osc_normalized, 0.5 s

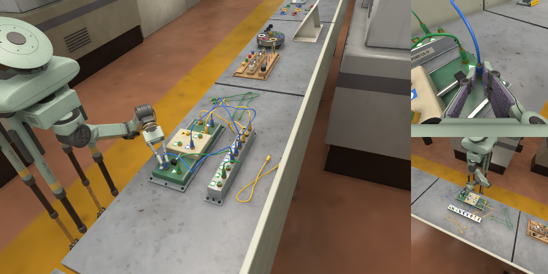R 656 59 82, 66 -55 -51, -66 -75 -5, 13. Base. Camera 1255 -608 893, -39 67 -63, 90 43 -9

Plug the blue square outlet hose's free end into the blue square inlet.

[0.000, 0.000, 0.025, -0.009, -0.017, 0.001, 0.60, 0.000, 0.000, 0.000]
